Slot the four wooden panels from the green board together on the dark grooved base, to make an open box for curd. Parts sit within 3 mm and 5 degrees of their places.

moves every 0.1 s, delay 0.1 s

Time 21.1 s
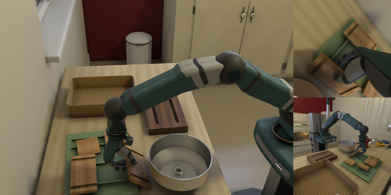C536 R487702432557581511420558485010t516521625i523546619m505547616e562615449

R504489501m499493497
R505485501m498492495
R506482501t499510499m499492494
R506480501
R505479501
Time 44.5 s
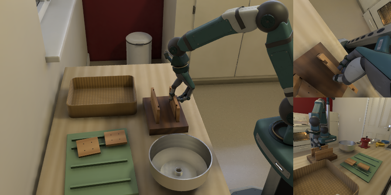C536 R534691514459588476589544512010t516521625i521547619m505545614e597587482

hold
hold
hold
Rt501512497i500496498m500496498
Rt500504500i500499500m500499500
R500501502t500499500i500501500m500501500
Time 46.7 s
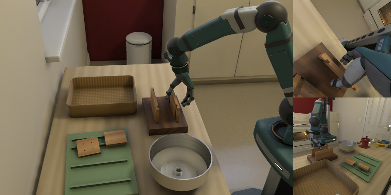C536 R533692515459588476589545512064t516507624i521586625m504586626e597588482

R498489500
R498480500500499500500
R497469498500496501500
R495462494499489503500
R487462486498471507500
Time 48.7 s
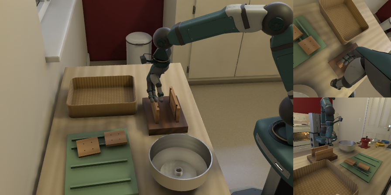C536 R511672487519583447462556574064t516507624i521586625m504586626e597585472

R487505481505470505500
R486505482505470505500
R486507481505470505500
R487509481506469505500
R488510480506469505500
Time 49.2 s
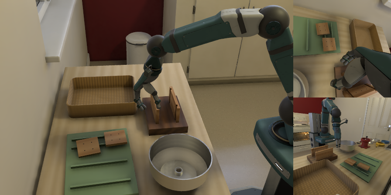C536 R505675478535589470423545545064t516507624i521586625m504586626e593587469

R488510480507470505500
R488512480507471505500
R489515480507471504500
R489516481508471505500
R489518481508471505500
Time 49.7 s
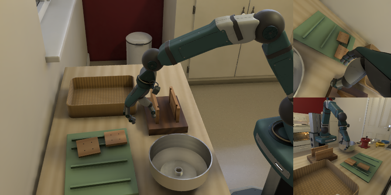C536 R499681470535594503406535500064t516507624i521586625m504586626e589589465

R490526480509470505500
R490533480509471505500
R494528486506481504500
R497518494502492502500
R500508498
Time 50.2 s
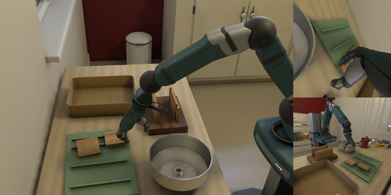C536 R493695462519593530414531460064t516507624i521586625m504586626e583593462

hold
hold
R500500500
R500502500500500500500
R500506501
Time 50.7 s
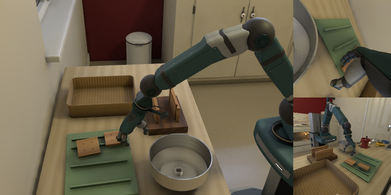C536 R493697461518593531414530459064t516507624i521586625m504586626e582593461

R500511501
R500512502
R499509502500500501500
R499504504
R500502506501499500500
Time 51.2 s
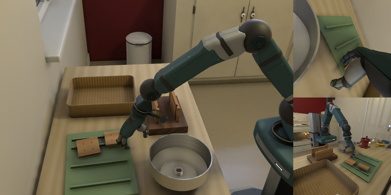C536 R493702462518594531414530459064t516507624i521586625m504586626e580595462

R502501509502496500500
R503500512504492500500
R504499515505490500500
R504499517506489500500
R503500519506488499500
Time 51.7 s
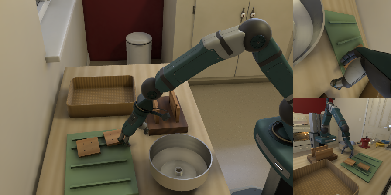C536 R494702468513591538419533451064t516507624i521586625m504586626e581594464

R502500519506488499500
R500500517505490500500
R500499513504492500500
R500499507502495500500
R500499503
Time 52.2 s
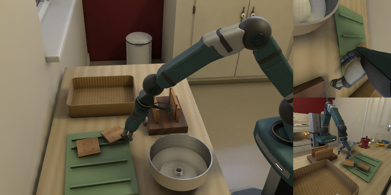C536 R494702476506587548429538440064t516507624i521586625m504586626e582594466

R501493500500500500500
R500488499499503500500
R491486500495514501500
R480488502490526503500
R470494504484539504500
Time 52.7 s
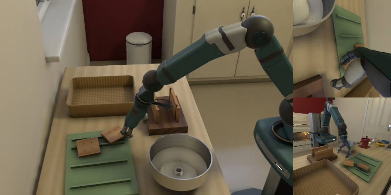C536 R492697476511590543422534448064t516507624i521586625m504586626e582594466

R464500506480548506500
R462503507479551507500
R464503506478550507500
R468503506480545507500
R473504505483537506500
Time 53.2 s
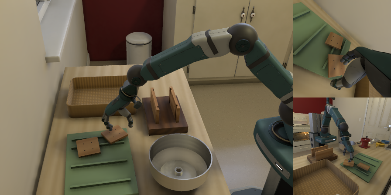C536 R475697477519598498403520512064t516507624i521586625m504586626e573602469

R482505503488526505500
R490505502493515503500
R496502501497507502500
hold
R500500500
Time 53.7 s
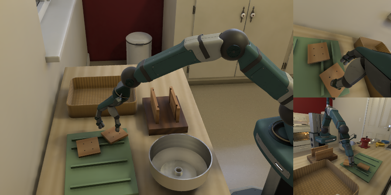C536 R466699477507596472414520547064t516507624i521586625m504586626e569606471

hold
R500501500500501500500
R500505500498503500500
R500508500497505501500
R501509500498504501500
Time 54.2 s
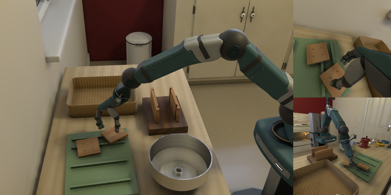C536 R466700477505595471416520550064t516507624i521586625m504586626e569606471

R502508499
R502505497
R503502495500499500500
R503500493503494500500
R502500491506488499500
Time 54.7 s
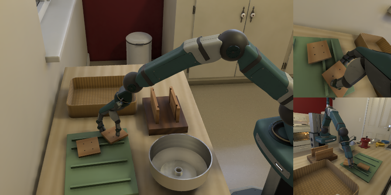C536 R467703476504595470416520551064t516507624i521586625m504586626e568606470

R502500489507484499500
R503500488508482499500
R504499488509481499500
R505499487510479499500
R506500486510479499500
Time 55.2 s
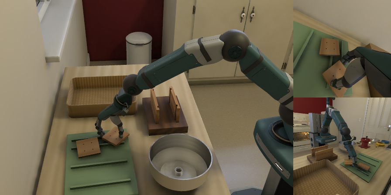C536 R469703471513599489403515521064t516507624i521586625m504587626e569605467

R507499487510479499500
R508499488509480499500
R507499489508482499500
R507500492507484499500
R506500495506487500500
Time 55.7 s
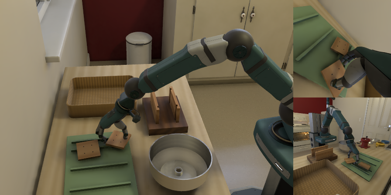C536 R473703466515599509402515491064t516507624i521586625m504587626e571604465

R503499497503493500500
R500498498
R498493499
R500489499500499499500
R512488493502494498500
